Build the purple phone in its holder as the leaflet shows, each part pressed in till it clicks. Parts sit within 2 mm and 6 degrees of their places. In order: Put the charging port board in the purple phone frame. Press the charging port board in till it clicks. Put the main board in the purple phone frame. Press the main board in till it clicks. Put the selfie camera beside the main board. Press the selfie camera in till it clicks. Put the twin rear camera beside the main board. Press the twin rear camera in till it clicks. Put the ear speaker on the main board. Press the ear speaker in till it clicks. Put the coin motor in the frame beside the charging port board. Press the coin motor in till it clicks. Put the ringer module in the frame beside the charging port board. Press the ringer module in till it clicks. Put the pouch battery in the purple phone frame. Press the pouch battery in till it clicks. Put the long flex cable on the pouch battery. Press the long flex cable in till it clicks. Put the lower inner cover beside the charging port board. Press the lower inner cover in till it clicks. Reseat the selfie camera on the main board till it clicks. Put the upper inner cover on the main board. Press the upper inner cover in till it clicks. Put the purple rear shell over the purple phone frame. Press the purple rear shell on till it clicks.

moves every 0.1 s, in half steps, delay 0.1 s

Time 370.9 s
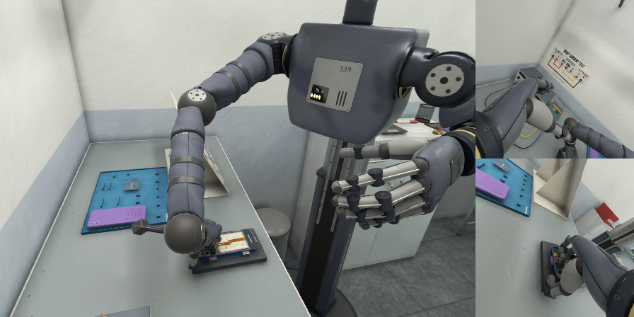C526 R483633382502599514516486598032t516515608i516581608m506543575r490540566l479539560e478550416 L539542330412532534536501593096t515512623i521394624m504394625r487393622l472396602e649580353

hold
R503498488i501486497
hold
R503498488
hold
Ri502485496
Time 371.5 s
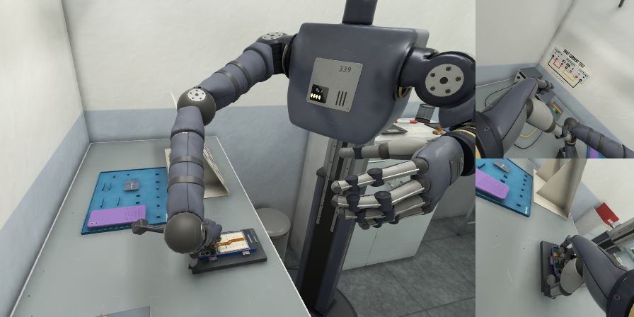C526 R483632382502599514516486598032t516515608i516581609m506543575r490540566l479539560e478550416 L538542330412532534536501593096t515512623i521394624m504394625r487393622l472396602e649580353

hold
Ri502484496
R503498488
Ri502484495
R503498486
Ri501485495
R503496488
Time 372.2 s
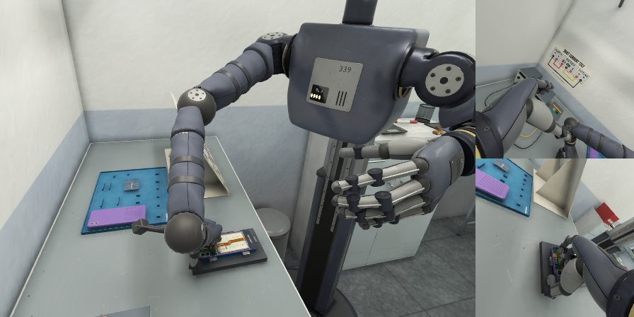C526 R483632381502599514516486598031t516515608i516579609m506543575r490540566l479539560e479550416 L539542330412532534536501593096t515512623i521394624m504394625r487393622l472396602e649580353

R501496488i501486494
R501494488
R503494488
R501494490i501492496
Ri498507503
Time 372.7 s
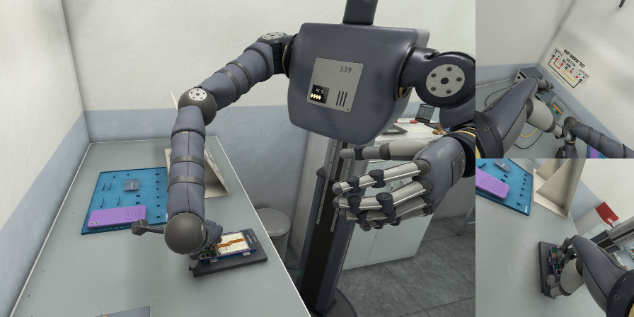C526 R484631379503599513516486598025t516515608i518566603m506543575r490540566l479539560e479550415 L539542329412532534536501593096t515512623i521394624m504394625r487393622l472396602e649580353

Ri498512504
Ri498511504
hold
hold
R500494498
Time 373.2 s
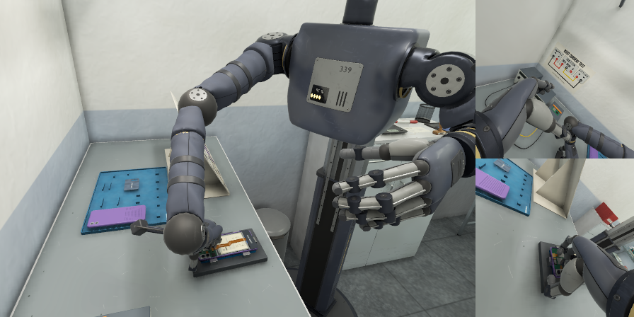C526 R484631380503599514516486598031t516515608i516579608m506543575r490540566l479539560e479550415 L539542329412532534536501593096t515512623i521394624m504394625r487393622l472396602e649580353

R502486500500504500500
R509484507498522502500
R517486511494544501500
R523490514492560503500
R527494514492570503500
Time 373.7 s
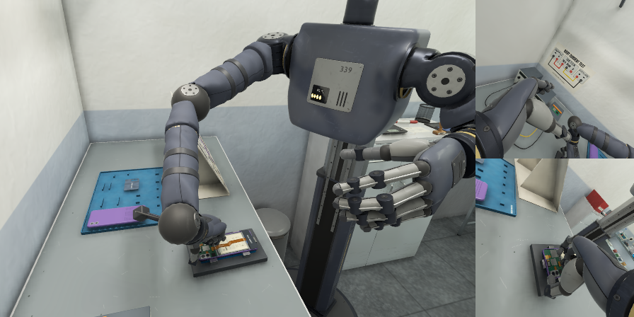C526 R487628381504600509544490589031t516515608i516579608m506543575r490540566l479539560e472548422 L539542329412532534536501593096t515512623i521394624m504394625r487393622l472396602e649580353

R529496516494572503500
R529498516494572505500
R531498515494572505500e454494568
R529498514496568506500
R523500512498554504500
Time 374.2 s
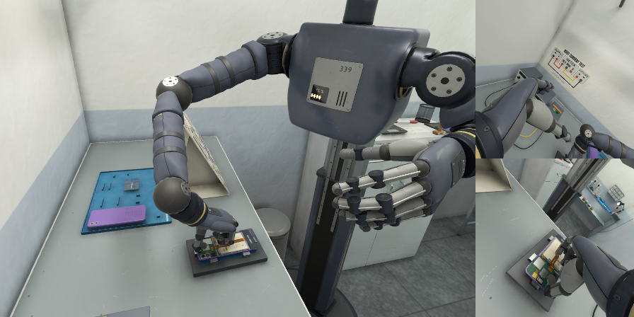C526 R496627385501600501592499538031t516515608i516579608m506543575r490540566l479539560e459547439 L539542329412532534536501593096t515512623i521394624m504394625r487393622l472396602e649580353

R515506507498536502500
R508506503498516502500
R502502500
R500500500500500500500
hold
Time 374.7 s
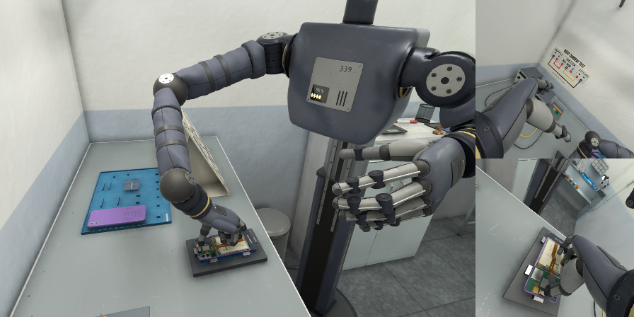C526 R497628386500600500596500528031t516515608i516579608m506543575r490540566l479539560e457547444 L539542329412532534536501593096t515512623i521394624m504394625r487393622l472396602e649580353

R498500500500498498500
R494498497498482498500
R490498495494462496500
R487498493495444494500
R483498491495432494500
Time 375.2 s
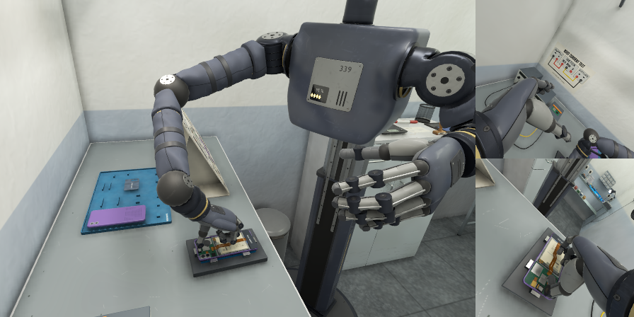C526 R495628385504600497582498557031t516515608i516579608m506543575r490540566l479539560e459548439 L539542329412532534536501593096t515512623i521394624m504394625r487393622l472396602e649580353

R481498490495426492500
R481498490497426490500
R481498490499426490500
R481496488499426490500
R483496489501426490500
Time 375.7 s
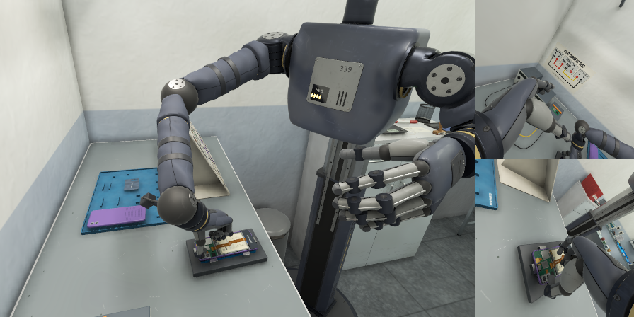C526 R490627382516599502526494597031t516515608i516579608m506543575r490540566l479539560e468547426 L539542329412532534536501593096t515512623i521394624m504394625r487393622l472396602e649580353

R483498489503426490500
R483498487503426490500
R485500487505432490500
R489506491504454494500
R494512497502478498500
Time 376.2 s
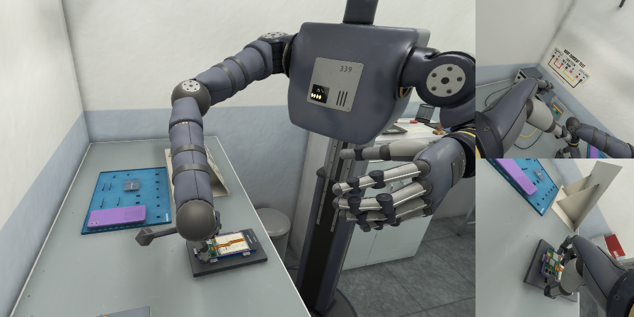C526 R486627379519597515471491595031t516515608i516579608m506543575r490540566l479539560e476546416 L539542329412532534536501593096t515512623i521394624m504394625r487393622l472396602e649580353

R498510500500492500500
hold
hold
hold
R500504502
R500508502
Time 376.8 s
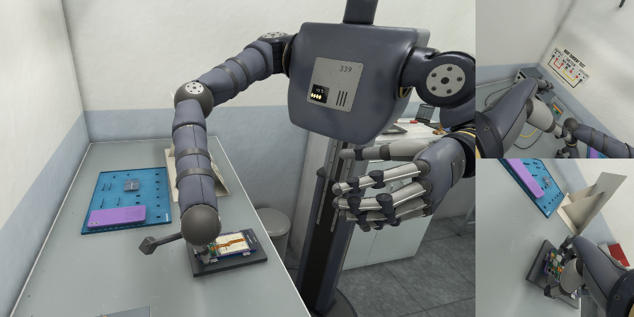C526 R486629379518597515468491594031t516515608i516579608m506543575r491540566l479539560e477546416 L539542329412532534536501593096t515512623i521394624m504394625r487393622l472396602e649580353

R498510502
R498510504
R497508506
R497502506
R499500506
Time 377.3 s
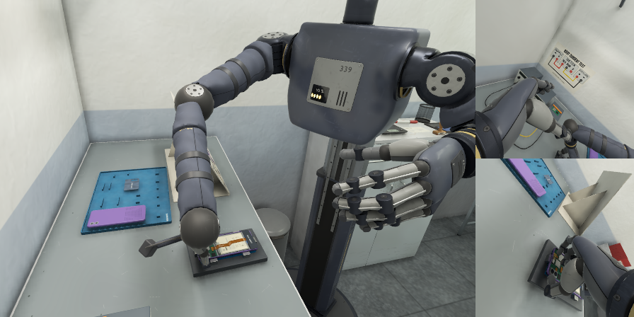C526 R485631380518597515468491594031t516515608i516579608m506543575r490540566l479539560e477547416 L539542329412532534536501593096t515512623i521394624m504394625r487393622l472396602e649580353

R499500506498502500500
R498502504496502498500
R498502504492500497500
R500502504490500497500
R500502504492500497500t500501500
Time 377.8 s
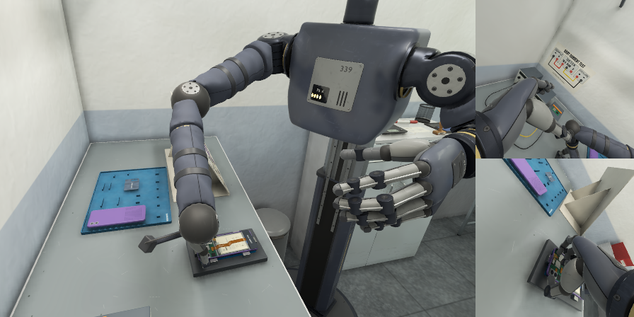C526 R486631381520597510469497595032t516514608i516579608m506543575r490540566l479539560e474546419 L539542329412532534536501593096t515512623i521394624m504394625r487393622l472396602e649580353

R498504502492500497500
R498504502494500497500t499502500
hold
hold
R500504502502500500500t500501500i501496500
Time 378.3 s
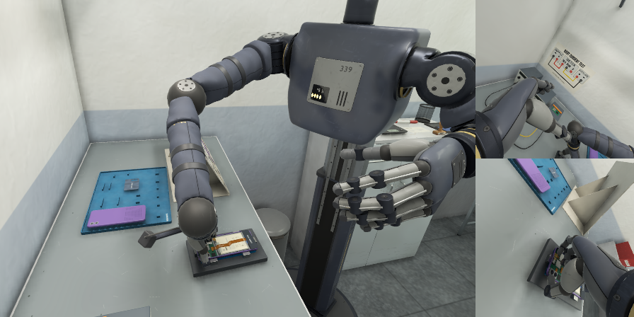C526 R485631380522597506469501595031t516515608i516579608m506543575r491540566l479539560e472546421 L539542329412532534536501593096t515512623i521394624m504394625r487393622l472396602e649580353

R500504500t500503500i500497500m500500499l500500499
R500504500502500500500t500505499i500496499m500500498r500501499l500500498
Rm500500497r500501498
Rl500500498
Rt500504500m500500498r499500498
hold
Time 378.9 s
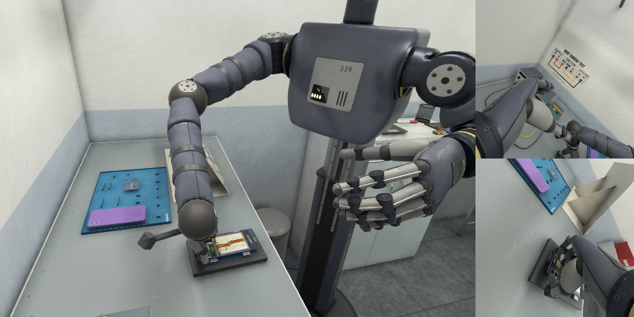C526 R486631380521597508469499595031t515515608i516579608m507543571r490541563l478539557e473546420 L539542329412532534536501593096t515512623i521394624m504394625r487393622l472396602e649580353

hold
hold
R500504502498498500500
R502506502m500500499l501500499
R502506502498500500500
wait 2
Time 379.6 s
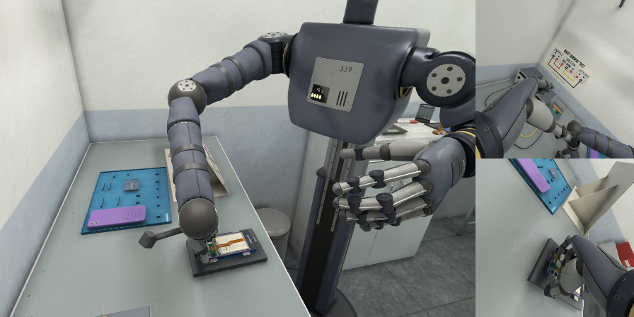C526 R486631380521598506468501595031t516515608i516578608m507543570r490540563l479539556e472546420 L539542329412532534536501593096t515512623i521394624m504394625r487393622l472396602e649580353

hold
hold
hold
R500504502
R500502500
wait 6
R502500502502500500500
R502500502504500500500
hold
Rt500505499i501495499
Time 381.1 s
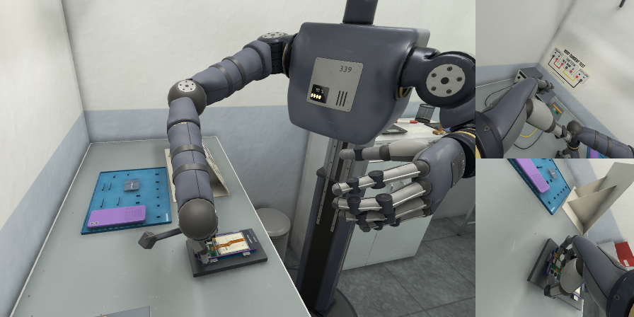C526 R486631380521597508469499595031t516515608i516578608m507543570r490540563l479539556e472546420 L539542329412532534536501593096t515512623i521394624m504394625r487393622l472396602e649580353

Rt500506499i501494499r500501499
Rl500501499
Rt500507499i501494498m500500499
Rt500503499i500497499
Rt500500499i500500499m500500501r500499501l500499501
Rt500501500m500500501
Rt499500500
